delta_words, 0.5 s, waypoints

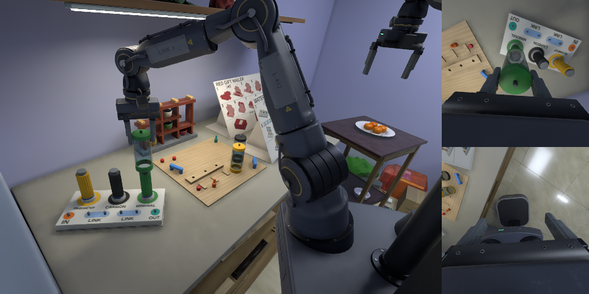R 541 117 750, 0 100 0, 99 0 -13, 110. L -211 342 603, 0 100 -1, -94 0 -35, 53. Base. Camera 603, 4 50 86, 100 -8 0

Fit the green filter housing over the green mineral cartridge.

R right 0 tipaway 0 L left 1 down 64 away 1 ccw 24 close 5
